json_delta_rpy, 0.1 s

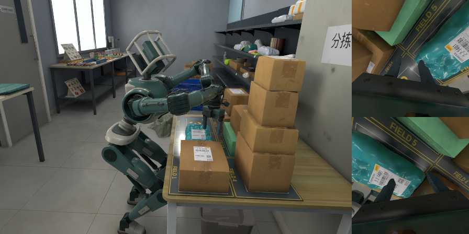R 423 -152 841, -2 -3 -100, 81 -58 0, 84. L 416 23 871, 22 15 -96, -80 -53 -27, 44. Base. Camera 429 -1289 1307, -16 93 -34, 98 18 3

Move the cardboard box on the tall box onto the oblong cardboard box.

{"base": {"forward": -1.5, "left": 1.1, "turn_left": 0.1}}
